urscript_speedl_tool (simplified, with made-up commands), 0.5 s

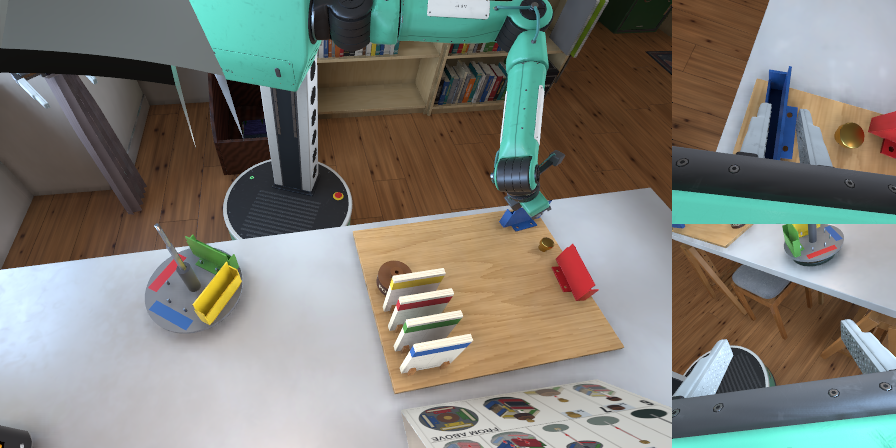R -622 532 775, 68 51 -52, -62 4 -78, 110. L 529 712 590, 61 76 21, 30 2 -95, 26. Base. Camera 790, 3 80 59, 100 -3 0

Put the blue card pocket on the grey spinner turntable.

right: speedl(in_tool([0.000, 0.000, 0.000, 0.00, 0.00, 0.00]), a=5)
right: rq_move(0)
left: speedl(in_tool([-0.001, -0.001, 0.000, 0.00, 0.00, 0.00]), a=5)
left: rq_move(254)
set_base([0.000, 0.000, 0.000])
